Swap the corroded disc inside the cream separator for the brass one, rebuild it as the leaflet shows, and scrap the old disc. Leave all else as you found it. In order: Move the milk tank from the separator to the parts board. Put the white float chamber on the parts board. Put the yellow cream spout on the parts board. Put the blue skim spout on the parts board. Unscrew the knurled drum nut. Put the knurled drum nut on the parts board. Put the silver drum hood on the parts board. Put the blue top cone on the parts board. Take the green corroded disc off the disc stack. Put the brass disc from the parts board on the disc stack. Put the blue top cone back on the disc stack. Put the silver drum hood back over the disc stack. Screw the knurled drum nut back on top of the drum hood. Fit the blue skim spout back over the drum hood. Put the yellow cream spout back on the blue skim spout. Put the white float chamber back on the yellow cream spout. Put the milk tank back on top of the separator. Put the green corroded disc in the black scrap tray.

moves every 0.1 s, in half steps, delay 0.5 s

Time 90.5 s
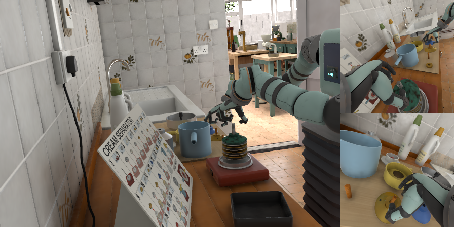C514 R540613618491593463403500522028t513511591i513567591m506537562e636575656 L545583523520593532584500446028t513489590i513433592m505463563e593557434

Rt500502500i500495500 Lt500498500i500505500
Ri500495500 Li499500500
Rt500498499i500499499 Lt500498500i500499500
Rt500503499i501496498m500500499 Lt500501500i501503499
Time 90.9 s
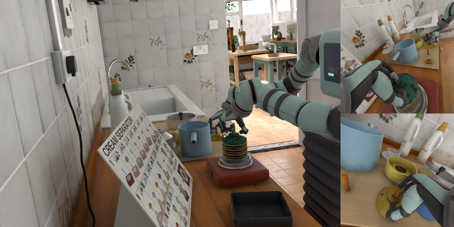C514 R540621619492593464403500522024t513514591i513564591m506537562e637579654 L545592523520593532584500446024t513486590i513436592m505463563e596562435

Rt500508498i501492497m500500497 L501498497t500497499i501508498m500500498
Lt500493498i501512496m500500497
Ri501492498m500500497 Lt500491498i501511496
Rt501508498i502491497m500500497 Lt501489497i502511496m500500497
Ri502490497 Lm500500497
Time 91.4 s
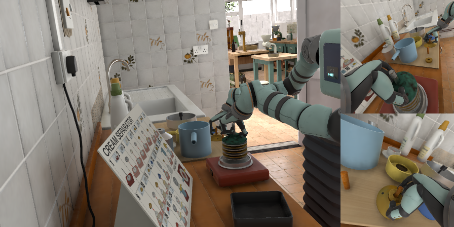C514 R540622618492593464403500522020t513516591i514560592m506537562e637580653 L545593523520593532584500446020t514483591i514438592m505463563e596564435

R502496499t501509497m500500497 L504496499
R502482499t500510497i501489496 L504484499i502512496m500500497
R501464497 L504466499
R503444497t500512496i502487495m500500498 L503444497
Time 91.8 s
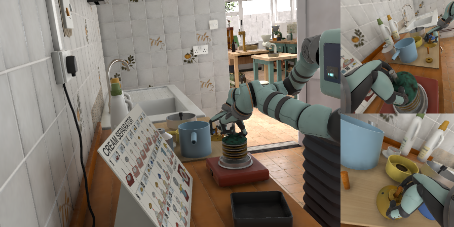C514 R540622618492593464403500522019t514517591i514559591m506537559e637580653 L545593523520593532584500446018t514483590i514440591m505463560e596564435

R505428496 L503428497m500500498
R504424488500496500500 L503430492
R503428475500492500500m500501498 L503440486
R503434456500484500500e472476511 L505458473502498499500m500499498
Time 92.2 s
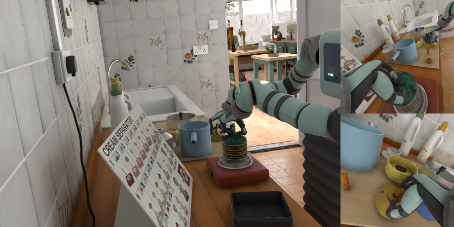C514 R540620619492593464403500522019t514517591i514559592m506537556e637579654 L545591523520593532584500446017t514482591i514441592m505463556e596563435

R503438439500478500500 L503476456500494500500
R503442424500472500500 L503494435499492498500
R504444415498468501500 L506506421499492498500
R504446409498466501500 L507518410500492500500
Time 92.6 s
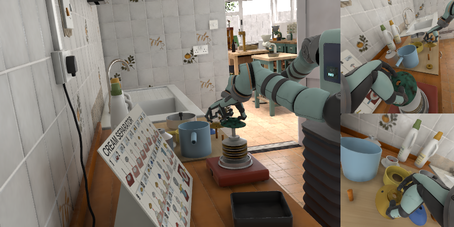C514 R541605617492593464402500521018t514517591i514559592m506537554e635572658 L545577522520593531584500446017t514482591i514441592m505463554e593555434

R505454406500466500500 L508532407500490500500
R506462404500466500500e430500473 L507542410499490498500e559522458
R506468404498464501500e428508463 L506550414497492499500
R504472404498464501500e428508457 L507554416497492499500
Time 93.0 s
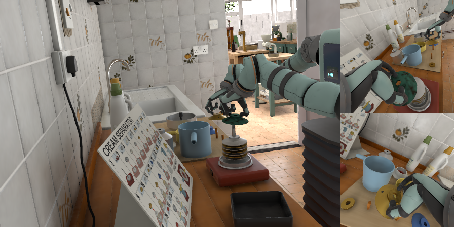C514 R541593603499593463400500503019t514517591i514559592m506538552e627567660 L545574511519593533587499450018t514482591i514441592m505462553e596551427

R503472405500464500500e426506451 L506556419499490498500
R504472404500464500500e426504445 L506556419499490498500
R504474404498464501500e428504440 L507556416497490499500
R504474404498466501500e430502434 L506554419498492501500
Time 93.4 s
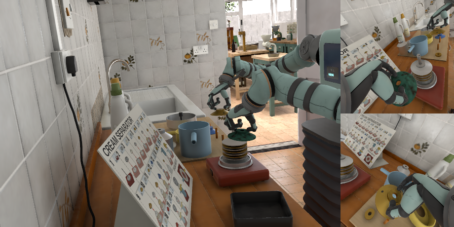C514 R542584583508593464403500478019t514517591i514559592m506538552e613564656 L546582492518593534590499456018t514482591i514441592m505462553e609554416

R506474404500466500500e433498429 L505552423498492501500
R507476405500464500500 L507546433497492499500
R506480408498464501500 L505538447497494499500
R504486413499468503500 L503530469500496500500
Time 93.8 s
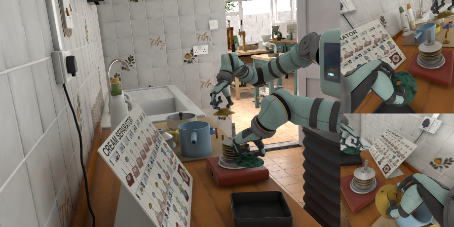C514 R543579562517593468412500452019t514517591i514559592m506538552e597565646 L547595474516593534593498463018t514482591i514441592m505462553e622558410

R504490421499472503500 L503524486
R505494438498478501500 L502512495
R503500456498484501500e486506452 L503502501
R503510475500490500500e496514467
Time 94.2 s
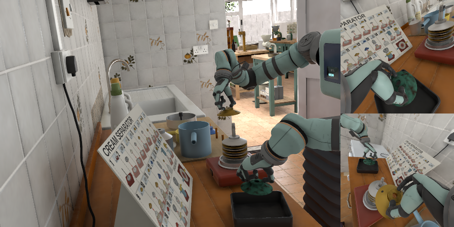C514 R544574541525593474428500430019t514517591i514559592m506538552e582564631 L548606457515593534595497468018t514482591i514441592m505462553e630561407

R505516490500494500500
R504512499498498501500
hold
hold
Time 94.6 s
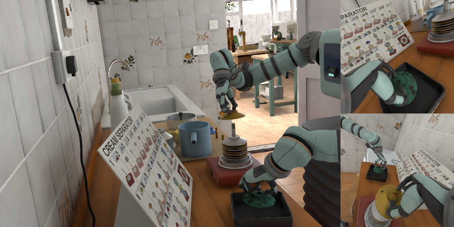C514 R544573524530593480444500417019t514517591i514559592m506538552e573562615 L548611454514593535595497469018t514482591i514441592m505462553e632563408

hold
hold
hold
R501496504 L502496506
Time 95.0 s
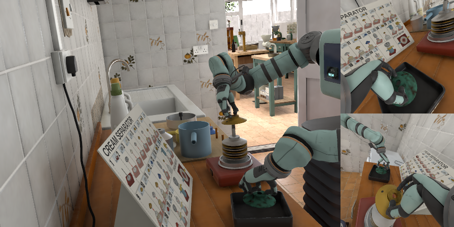C514 R544576522530593481447500415019t514517591i514559592m506538552e573565611 L548611454514593535595497469018t514482591i514441592m505462553e632563408

R502496506
hold
R501498504 L501496504
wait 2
R503498501503500503500
R501500502507500506500
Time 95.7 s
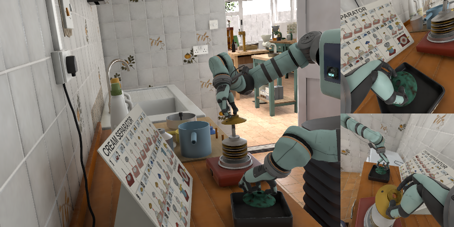C514 R544576522530593480447499415019t514517591i514559592m506538552e573565611 L548611454514593535595497469018t514482591i514441592m505462553e632563408

R501506502507500508500
R501514502507500508500
R501520504506500504500
R503526503
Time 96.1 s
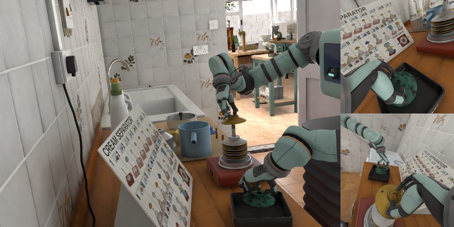C514 R544576522530593480447499415019t514517591i514559592m506538552e573565611 L548611455514593535595497469018t514482591i514441592m505462553e632563408

R503528501
R503528501
R503526503
R503526503
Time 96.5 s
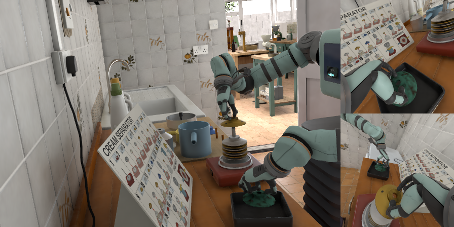C514 R544579522525596486447501415019t514517591i514559592m506538552e573564611 L548611455514593535595497469018t514482591i514441592m505462553e632563408

R501524502
R501522502
R503512503
R503502501
